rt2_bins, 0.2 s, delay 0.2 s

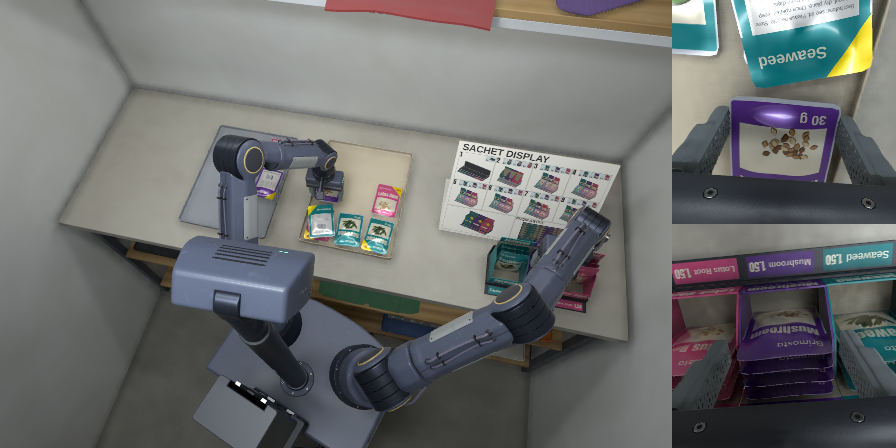R 559 -448 138, -4 -1 -100, -31 95 0, 82. L 503 232 31, 0 0 -100, -33 94 0, 79. Base. Camera -93 -231 1305, 36 27 -89, 51 -86 -5

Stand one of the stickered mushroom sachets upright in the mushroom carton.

0 115 159 144 144 147 89 48 124 106 163 119 123 98 82 128 128 128
